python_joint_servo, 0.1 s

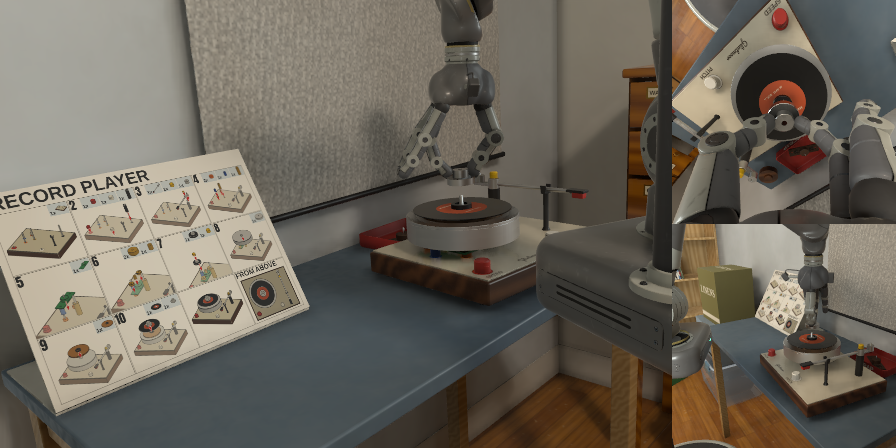R joints 12 10 20 112 -19 67 -80, 521 63 201, 1 5 -100, 34 94 6, 25, tips 0 -23 175, 30 102 174, 0 25 179, -30 99 175. Torso joints 630. Base. Camera -485 604 390, 93 -28 -24, -31 -95 -9
arm.servo_j([0.205, 0.178, 0.341, 1.956, -0.329, 1.169, -1.404])
arm.gripper.move(0.025)
arm.move_thumb(0.000, -0.023, 0.175)
arm.move_index(0.030, 0.102, 0.174)
arm.move_middle(0.000, 0.025, 0.179)
arm.move_ring(-0.030, 0.099, 0.175)
torso.move(0.630)
base.move(0.000, 0.000, 0.000)

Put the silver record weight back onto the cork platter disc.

arm.servo_j([0.259, 0.192, 0.404, 1.978, -0.339, 1.126, -1.369])
arm.gripper.move(0.010)
arm.move_thumb(0.000, -0.006, 0.168)
arm.move_index(0.030, 0.108, 0.170)
arm.move_middle(0.000, -0.007, 0.165)
torso.move(0.631)
